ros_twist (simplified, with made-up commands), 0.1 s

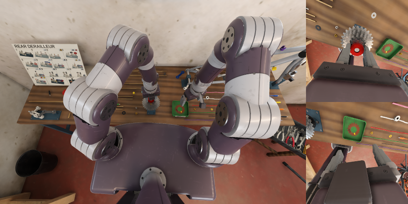R 334 -192 976, 0 0 -100, 39 -92 0, 93. L 353 35 935, -1 0 -100, 24 -97 0, 40. Base. Camera 2 3 1670, 41 2 -91, 5 -100 0

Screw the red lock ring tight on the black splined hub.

right_twist: {linear: {x: 0.000, y: 0.000, z: 0.000}, angular: {x: 0.00, y: 0.00, z: 0.00}}
right_gripper: {position: 0.093}
left_twist: {linear: {x: 0.000, y: 0.001, z: 0.000}, angular: {x: -0.08, y: 0.04, z: -1.06}}
left_gripper: {position: 0.027}
cmd_vel: {linear: {x: 0.000, y: 0.000}, angular: {z: 0.00}}
